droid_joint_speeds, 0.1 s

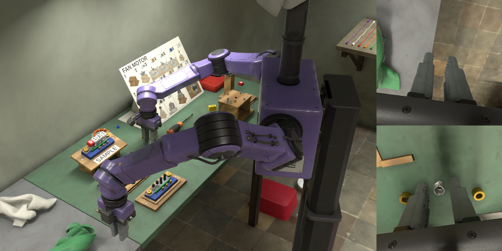R joints 70 43 94 83 49 94 -52, 556 -232 840, 0 0 -100, 90 -44 0, 32. L joints 144 41 7 99 -33 -61 96, 497 385 960, 0 0 -100, -90 43 0, 19. Torso joints 782. Base. Camera 159 1236 1916, 13 -82 -55, -99 -15 -1

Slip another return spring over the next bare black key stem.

[0.00, -0.01, 0.00, -0.02, 0.00, 0.00, -0.01, 0.66, -0.01, 0.00, 0.00, -0.01, 0.00, 0.00, 0.00, 0.80, 0.000, 0.000, 0.000, 0.00]
